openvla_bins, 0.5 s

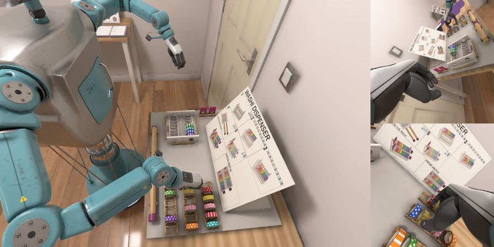R 15 241 685, -3 63 78, 100 -5 8, 32, tips 15 15 124, 15 78 125, 7 44 74. L -38 -307 949, 14 61 78, -64 -55 54, 16, tips 16 -31 124, 24 -62 125, 6 -62 125. Base. Camera 760, 4 -63 -78

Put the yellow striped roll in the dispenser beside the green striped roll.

127 136 134 128 128 128 84 128 128 128 128 128 128 128 128 128 128 128 128 128 128 128 43 128 128 128 128 128 128 128 128 128 128 128 128
